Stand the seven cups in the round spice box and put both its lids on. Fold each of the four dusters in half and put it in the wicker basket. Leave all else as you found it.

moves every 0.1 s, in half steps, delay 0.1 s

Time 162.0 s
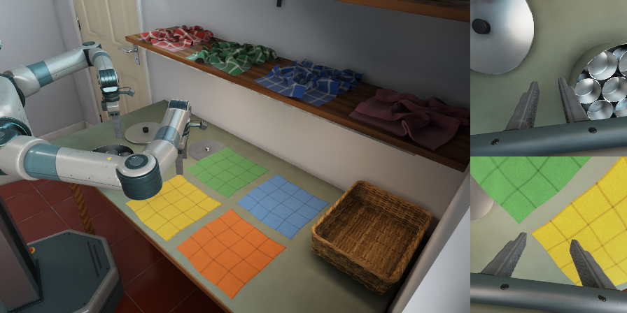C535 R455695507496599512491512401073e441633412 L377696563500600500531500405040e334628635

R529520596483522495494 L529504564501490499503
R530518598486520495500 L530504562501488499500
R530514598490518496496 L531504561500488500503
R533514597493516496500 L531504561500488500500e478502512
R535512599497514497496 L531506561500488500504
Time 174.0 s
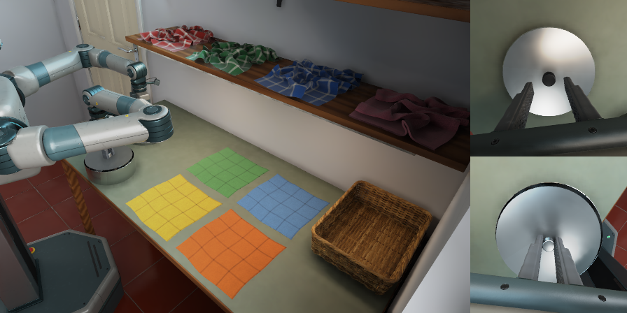C535 R376699524500600500460500408021e440627470 L396701599500600500553500415056e323632642

R500512497
R499512499
R499512499
R499512499
R499512499
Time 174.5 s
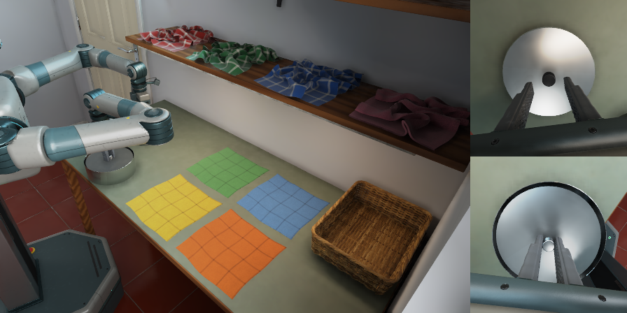C535 R376702524500600500460500408021e441630470 L396701599500600500553500415056e323632642

R499512499
R499512499
R499508499
R499506499
hold
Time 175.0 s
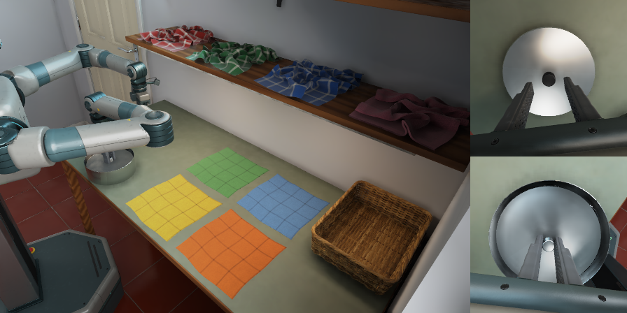C535 R376705524500600500460500408021e441632471 L396701599500600500553500415056e323632642

hold
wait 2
R500500497
hold
R500502497
R499498499
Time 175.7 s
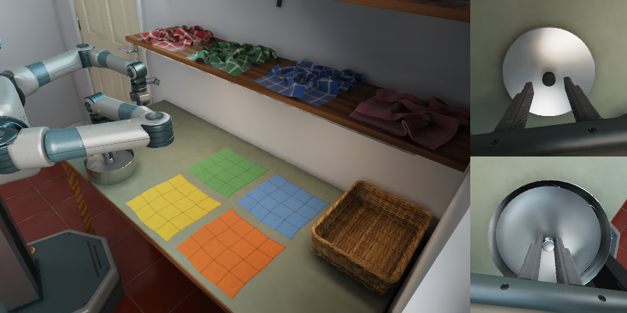C535 R376705524500600500460500408021e441633470 L396701599500600500553500415056e323632642

hold
hold
hold
hold
hold
R500498497500500500523
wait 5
R499480499501500499503 L499500499
R499458499501500499509 L499502499
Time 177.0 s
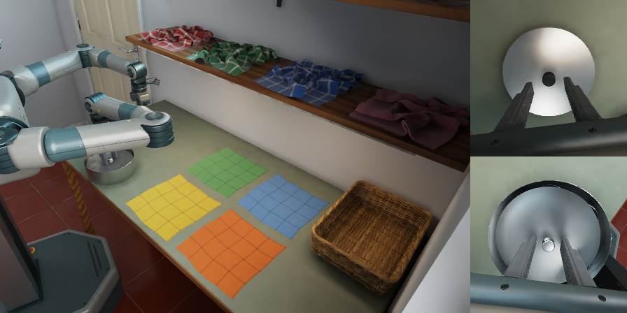C535 R376705524500600500460500408044e441633470 L396701599500600500553500415056e323632642

R500440497503496500500 L499504499
R507434493504492504507 L499506499
R527438482509484508500 L500508497
R554448468512476511507 L500510497
R577460451515472511500 L500510497
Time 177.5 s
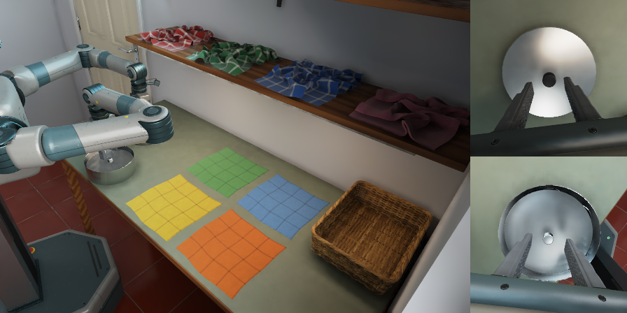C535 R376696524499600502463501407060e442626465 L396702599500600500553500415056e323633642

R589470440516470512505 L500508497
R585480439519472512500e501530323 L500508497
R575488441520474510503e491536328 L499508499
R564494444525478509500e479536335 L499508499
R557496449529482507504 L497508500500500500497
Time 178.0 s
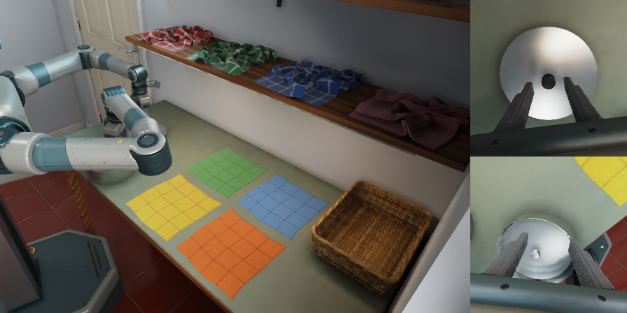C535 R393688513489599512482510402075e444630430 L396705599500600500553500415056e323635642

R553496451532484507500 L499508499500500500497
R550496451532484507503 L499510499
R548496449530484508500 L499510499
R547496448530484508504 L499510499
R544494448532484507500 L497510500
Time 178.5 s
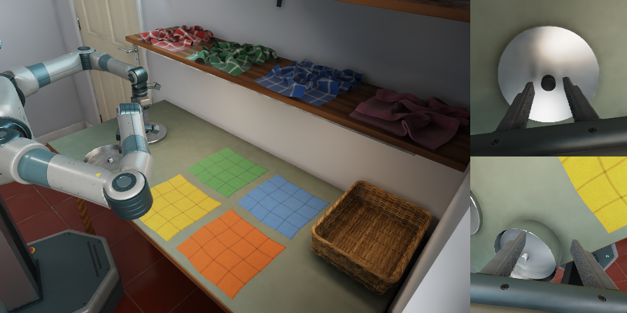C535 R406688501478592533495533406082e435639397 L396707599500600500553500415053e323636642

R541494448532484507503 L497508500
R538494448532484507500 L497508500
R536496449532482510504 L497508500
R533496449532482510500 L499510501
R528496448530484508503 L499510501
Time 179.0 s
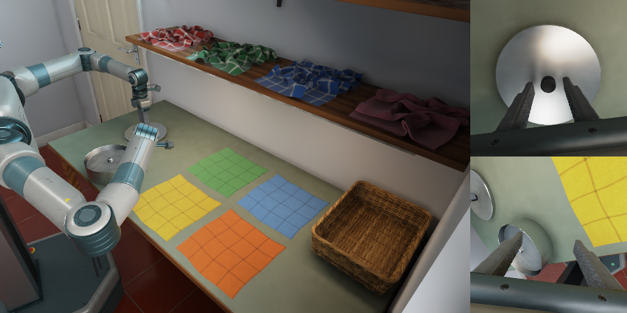C535 R415687490468580550503554416093e420642374 L396709599500600500553500415053e323637642

R526494445532484507500 L499510501
R523494445532484507503 L497508500
R517494448529486507500 L497508500
R513496455526488507500 L499506499
R508496464520490505500 L499506499
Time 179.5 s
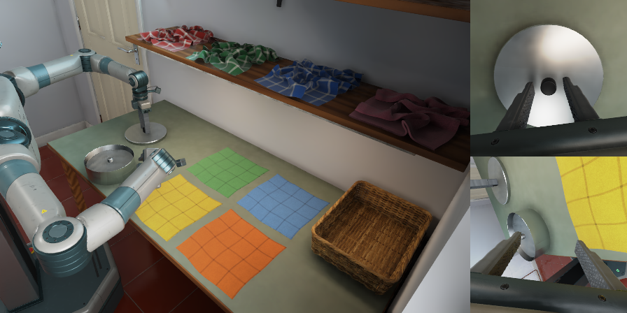C535 R421686479456565563508572431099e409642362 L396712599500600500553500415053e323639642

R504498474514492502500 L497504500
R501498484507494501500
hold
hold
R497498500500500500500
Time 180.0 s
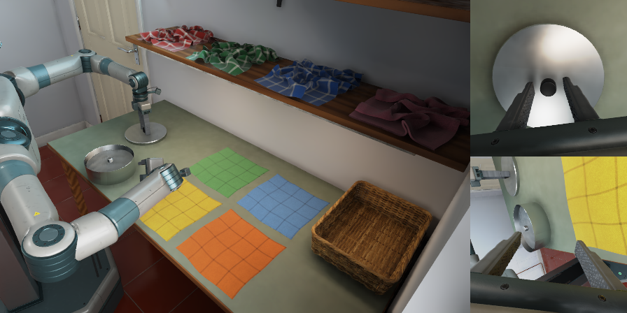C535 R423686473451557566510579440099e406642359 L396713599500600500553500415053e323639642

hold
hold
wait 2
R496498504 L497500503
hold
hold
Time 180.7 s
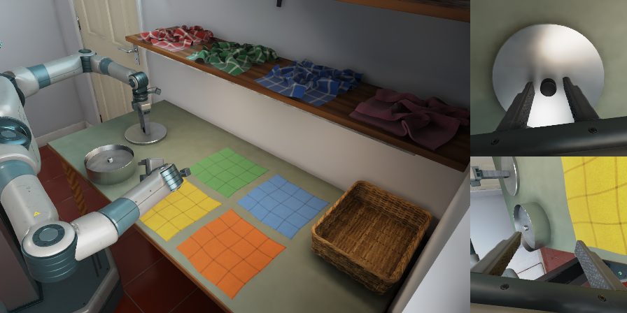C535 R423686473451557566510579440099e406642359 L396713599500600500553500415053e323639642

hold
hold
L497498500500500500460
L497498500500500500460
L497498500500500500460
L497498500500500500473
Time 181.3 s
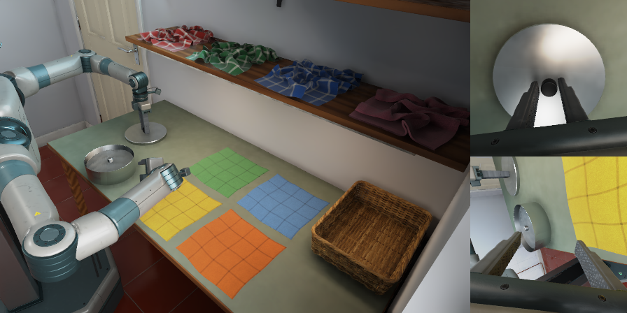C535 R423686473451557566510579440099e406642359 L396713599500600500553500415027e323639642

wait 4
L499484499
L497468494
L495446488
L490436478
L487430467e511460494
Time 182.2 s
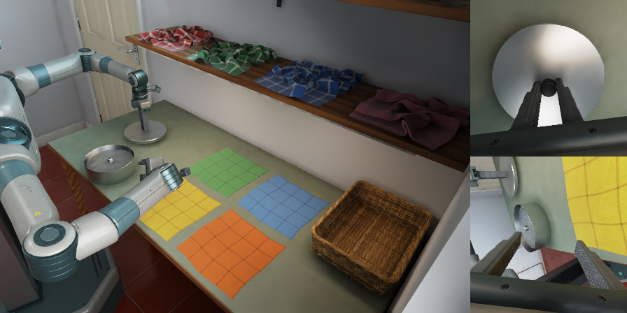C535 R423686473451557566510579440099e406642359 L396710599499600500553500415027e323637642

L483432453e517462491
L483440441e518460489
Re504498504 L480450433e525472485
L479466430e528482484
L479478430e528486484
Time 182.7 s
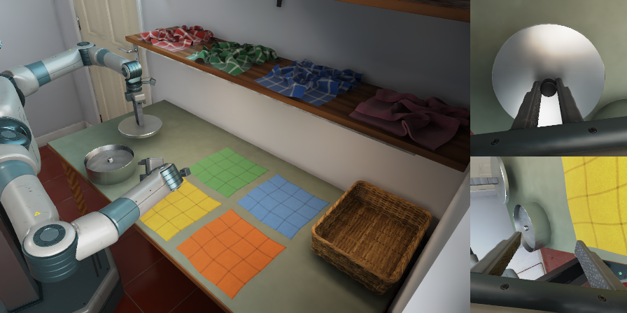C535 R423686473451557566510579440099e406642359 L393696588500600500553500415027e326629640

L479490430e533494481
L479494430e533496481
L478496429e536496478
L476496428
L476496428
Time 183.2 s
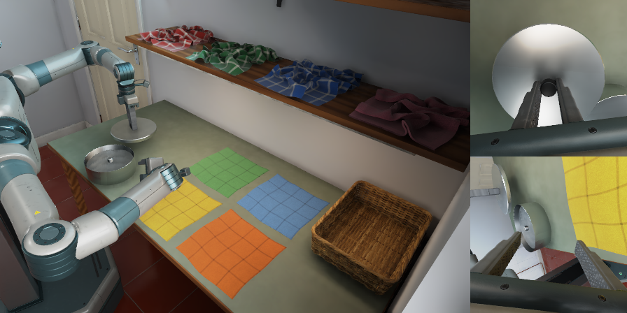C535 R423686473451557566510579440099e406641359 L390693574500600500553500415027e333627636

L478494426
L478496426
L478496423
L476496422
L478496420
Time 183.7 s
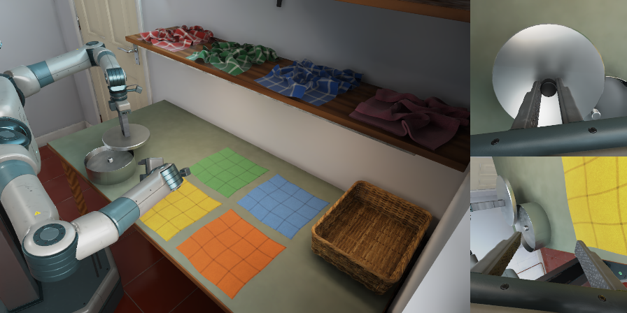C535 R423686473451557566510579440099e406641359 L385693557499600500553501415027e342626630

L476496419
L476496419
L476496416
L476496416
L476498422
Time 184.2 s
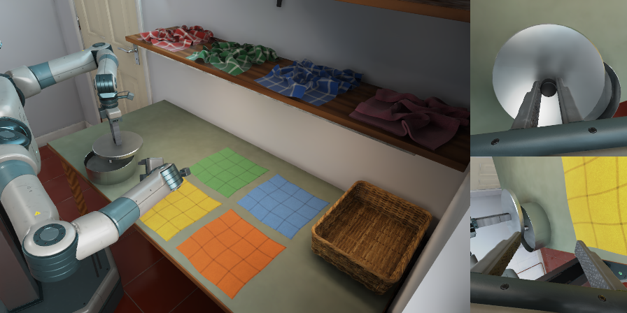C535 R423686473451557566510579440099e406641359 L380692539500600500553500415027e353624619

L478498429
L482498443
R496498502 L487498458
L489498476
L494498489
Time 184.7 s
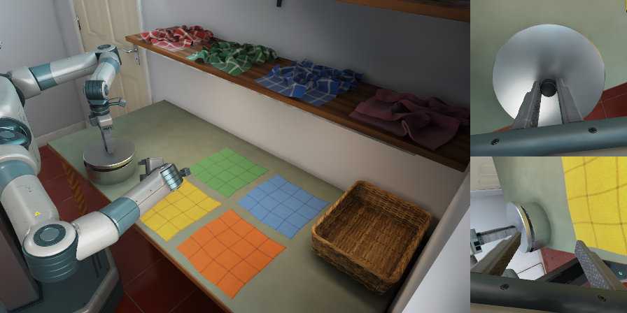C535 R423686473451557566510579440099e406641360 L377692525499600500553500415027e362623608

hold
hold
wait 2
L499502501
L499506501
L499508501
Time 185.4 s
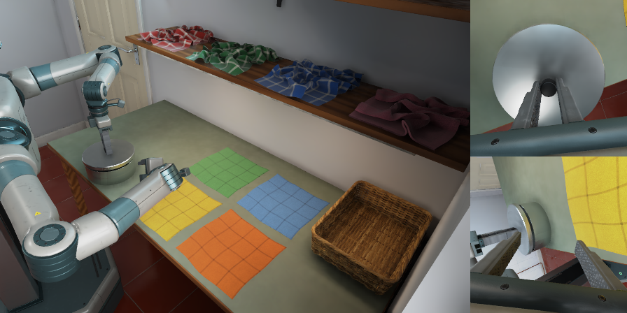C535 R422686473451557566510579440099e406641359 L376692523499600500553500415027e363623607

L497508500
L497506500
L497506500
L497506500
L497506500
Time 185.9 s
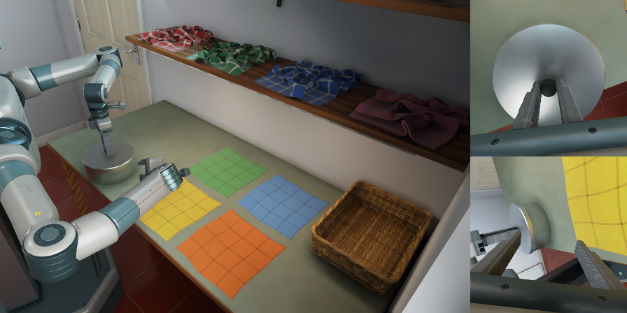C535 R422686473451557566510579440099e406641359 L376695524499600500553500415027e363624607

L497508500
L499508501
L499508501
L499506501
L497506500
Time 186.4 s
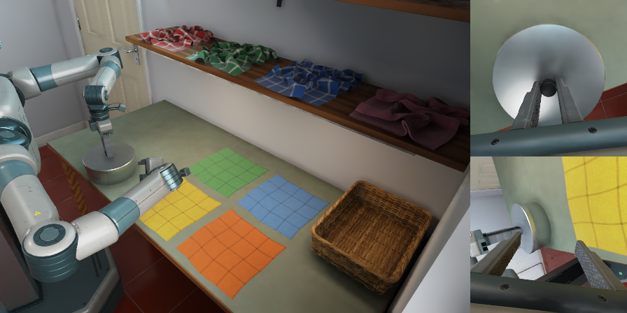C535 R422686473451557566510579440099e406641359 L376697524499600500552500415027e364626607

L497508500
L497508500500500497500
L497508500
L497498500500500500500
hold
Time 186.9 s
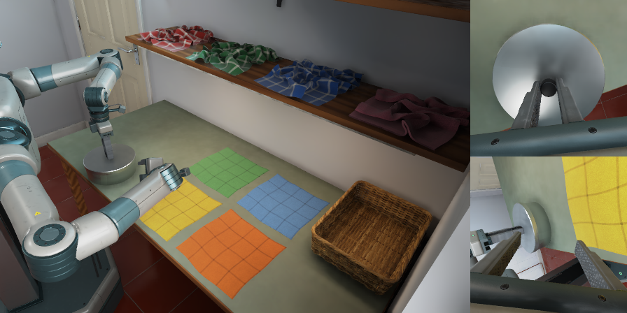C535 R422686473451557566510579440099e406641359 L376698524500600500553500415027e364627607

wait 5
L499502501
L499508501
L499514501
L499520501
L499524501
L499526501
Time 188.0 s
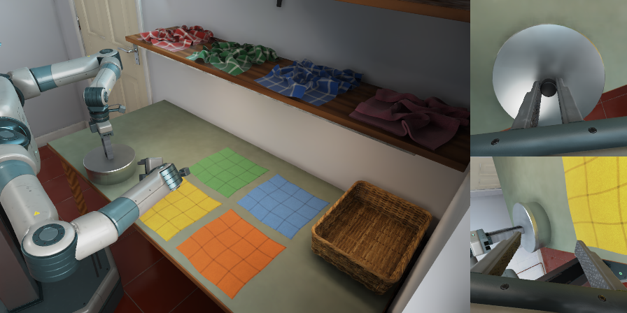C535 R422686473451557566510579440099e406641360 L376698524500600500553500415027e364627607

L499528501
hold
hold
L497528500500500500500
hold
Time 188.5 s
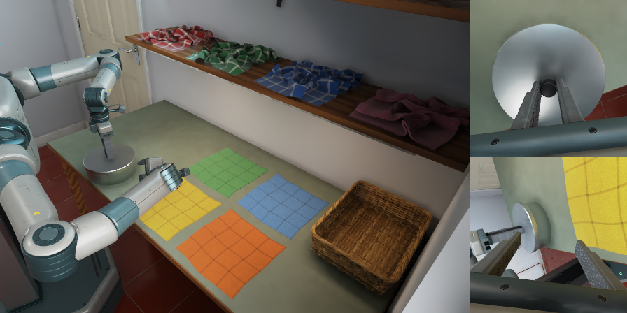C535 R422686473451557566510579440099e407641360 L376699524500600500553500415027e364627607

hold
hold
hold
L497528500
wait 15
L499512501
L497522500
L497524500
hold
hold
L497522500
hold
L497520500
hold
L497518500
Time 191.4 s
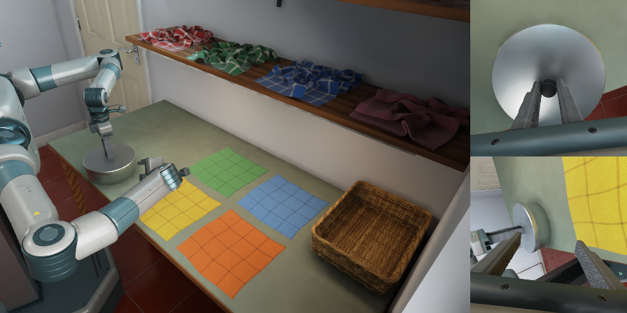C535 R422686473451557566510579440099e407641360 L376699524500600500553500415027e364627607

hold
L497516500
hold
L497514500
hold
L497512500
hold
L497510500
hold
L497508500
hold
L497506500
hold
L497504500
hold
L496502502
hold
L497500500
hold
L497498500
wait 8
L497496503
hold
L499494501
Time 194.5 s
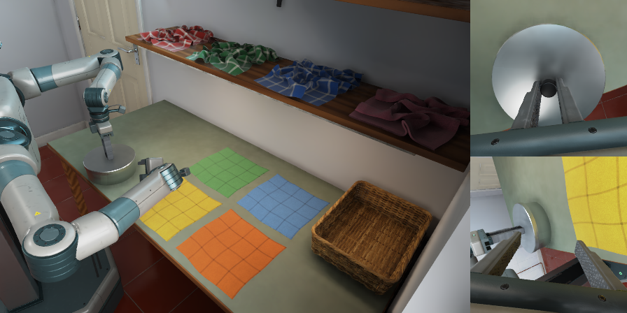C535 R422686473451557566510579440099e406641359 L376699524500600500553500415027e364627607

hold
L497494500
L497496500
hold
hold
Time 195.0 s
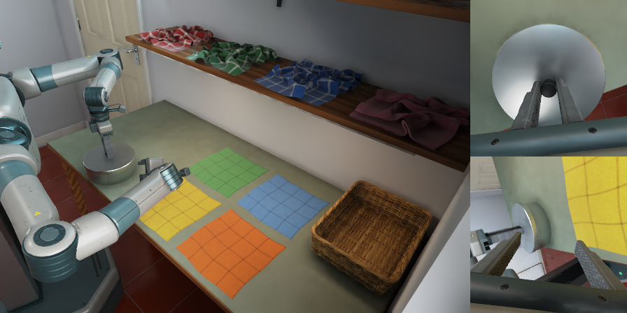C535 R422686473451557566510579440099e406641359 L376698524500600500553500415027e364627607

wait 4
L497502500
L497512500
L497518500
L497518500
L497524500
L497530500
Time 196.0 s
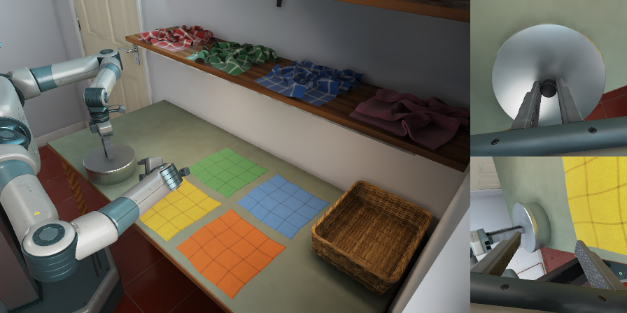C535 R422686473451557566510579440099e406641360 L376699524500600500553500415027e364627607

L497532500
L497534500
L497536500
hold
hold
L497534500
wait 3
L497536500
hold
L497534500
hold
L497536500
hold
hold
L499508501
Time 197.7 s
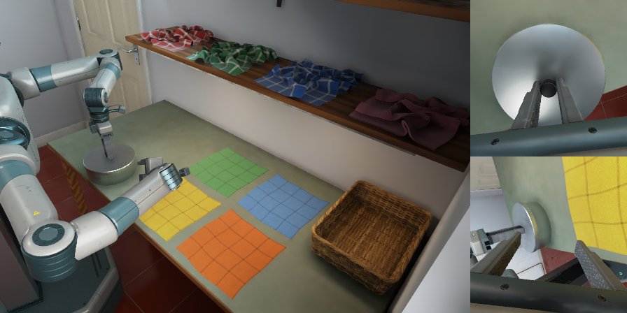C535 R422686473451557566510579440099e407641360 L376699524500600500553500415027e364628607

L497514500
L497508500
L497502500500500500523
hold
hold
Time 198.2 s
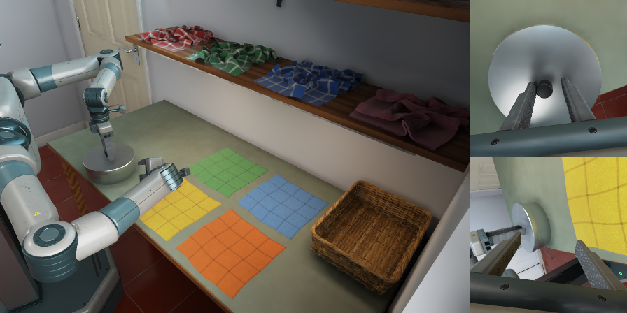C535 R423686473451557566510579440099e406642360 L376699523500600500553500415050e364628607

L496500502
hold
hold
R506502500497500497500 L496482502
R517504499493498493494 L499464501500500500503
R531508498487496488500 L507454504
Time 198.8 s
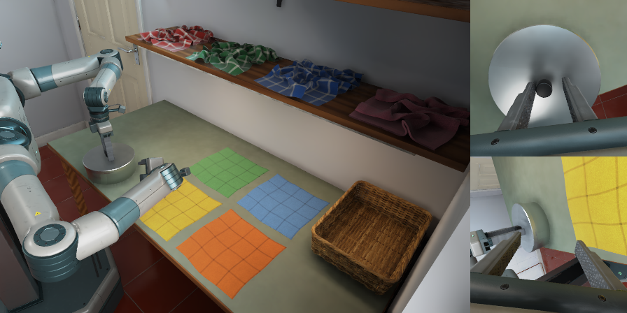C535 R423686473451557566510579439099e406641360 L376698524500600500553500415050e364627607

R541510499484494482496 L520458507
R550512502481494480500 L548470516
R553514504481494480495 L573480523500500500503
R553514507479494481500 L596488530
R553514507478494480495 L605494533
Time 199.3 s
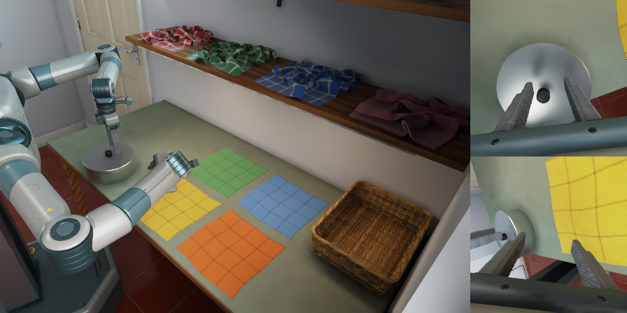C535 R433689473457571556522568430084e413643365 L385690526500600500553500415056e363622608

R553514510478494480500 L602500533
R554512511479494478495 L594504531
R553512516481494480500 L589510529
R555512517481494480496 L586514530
R552512520481494480500 L586520530
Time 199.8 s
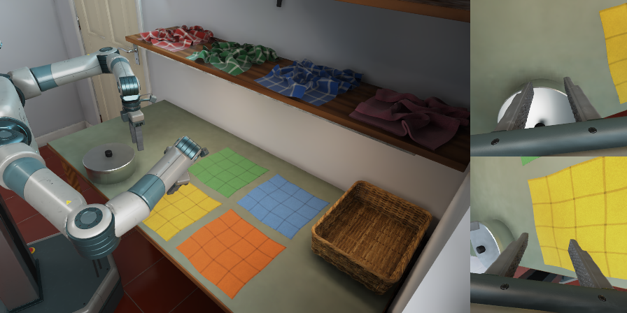C535 R445692476465584542534553423070e421644375 L407691533499600500553500415056e364625607

R553512521479496478497e541490559 L585524531
R554512524479494478500e543488566 L585526531
R554510527478494480500e540494566 L585524531
R555510531479492481500e540496572 L586522530
R557512532479494481495 L588520531
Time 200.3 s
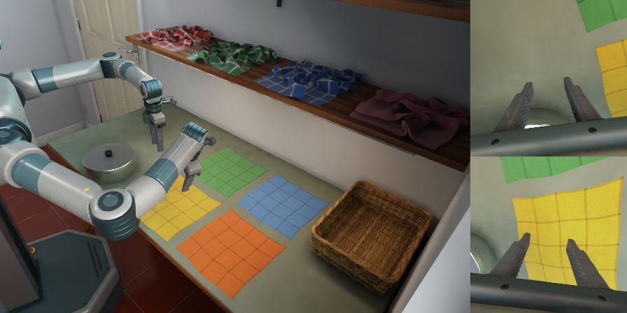C535 R457695481477593527545535418067e430642388 L426696540499600500553500415056e367629602

R560512535481494480500 L586516530500498497500
R559510537479494478497 L586510530500496497500e530508449
R560510541479492478500 L588506528500492497500
R560508541479492478500 L588504528501492499500
R557510541482494481500 L582502526501490499500
